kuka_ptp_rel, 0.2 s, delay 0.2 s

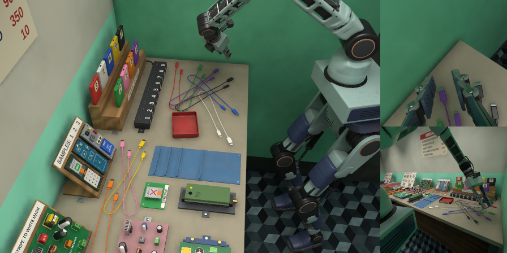R joints 11 48 -22 97 -27 50 -44, 379 -369 119, -41 -46 -79, -62 77 -13, 32. Torso joints 397. Base. Camera 774 960 1044, -13 -69 -71, -98 18 0

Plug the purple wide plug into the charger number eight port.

PTP_REL {A1 0.83, A2 4.00, A3 0.79, A4 -3.83, A5 0.27, A6 0.79, A7 -0.89}
